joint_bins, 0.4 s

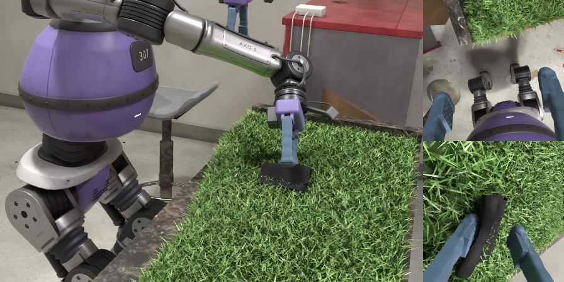R joints 91 23 -115 60 60 -87 41, 665 -364 861, 21 -69 -69, -4 -71 70, 36. L joints 100 4 -84 84 -80 98 -99, 442 -45 1020, 0 0 -100, 0 -100 0, 100. Torso joints 183. Camera 862 -1368 1303, -31 88 -37, 94 35 4

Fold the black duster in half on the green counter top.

131 119 133 126 131 117 128 204 128 128 128 128 128 128 128 255 128
